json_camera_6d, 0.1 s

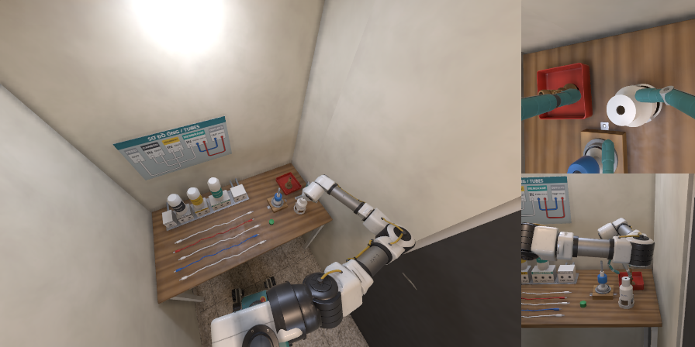R 295 142 1152, 10 17 98, -18 97 -15, 72, tips 0 -42 199, 37 21 199, -36 21 199. Base. Camera 1211, -1 -61 -79
{"arm": {"position": [0.295, 0.142, 1.152], "rotation": [0.979, 0.158, -0.131, -0.176, 0.974, -0.146], "gripper": 0.072, "thumb": [0.000, -0.042, 0.199], "index": [0.037, 0.021, 0.199], "middle": [-0.036, 0.021, 0.199]}, "base": [0.000, 0.000, 0.000]}

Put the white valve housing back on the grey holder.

{"arm": {"position": [0.295, 0.146, 1.159], "rotation": [0.979, 0.157, -0.131, -0.176, 0.973, -0.146], "gripper": 0.072, "thumb": [0.000, -0.043, 0.199], "index": [0.037, 0.021, 0.199], "middle": [-0.037, 0.021, 0.199]}, "base": [0.000, 0.000, 0.000]}
